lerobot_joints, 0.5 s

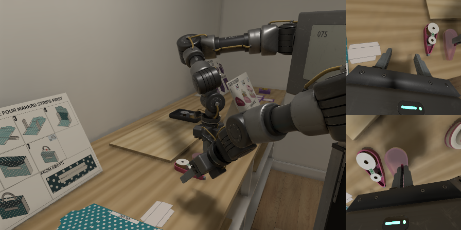R joints 81 38 -113 123 -69 -22 60, 383 -249 44, 2 0 -100, -92 -40 -2, 5. L joints 81 12 -116 97 -21 -20 95, 519 -72 77, 26 -60 -75, -92 -40 0, 60. Torso joints 786. Base. Camera 825 586 491, -32 -90 -30, -94 33 4
{"right_j1.pos": 81.4, "right_j2.pos": 37.5, "right_j3.pos": -113.1, "right_j4.pos": 123.4, "right_j5.pos": -69.2, "right_j6.pos": -21.9, "right_j7.pos": 60.0, "right_grip.pos": 4, "left_j1.pos": 81.0, "left_j2.pos": 12.1, "left_j3.pos": -116.1, "left_j4.pos": 96.7, "left_j5.pos": -21.0, "left_j6.pos": -20.4, "left_j7.pos": 95.4, "left_grip.pos": 54, "t1.pos": 786.3, "forward.pos": 0.0, "left.pos": 0.0, "turn_left.pos": 0.0}

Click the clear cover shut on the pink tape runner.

{"right_j1.pos": 85.7, "right_j2.pos": 33.3, "right_j3.pos": -111.5, "right_j4.pos": 111.7, "right_j5.pos": -68.7, "right_j6.pos": -12.6, "right_j7.pos": 53.2, "right_grip.pos": 0, "left_j1.pos": 81.2, "left_j2.pos": 12.1, "left_j3.pos": -116.0, "left_j4.pos": 97.0, "left_j5.pos": -21.2, "left_j6.pos": -20.6, "left_j7.pos": 95.7, "left_grip.pos": 54, "t1.pos": 784.5, "forward.pos": 0.1, "left.pos": 0.0, "turn_left.pos": 0.0}
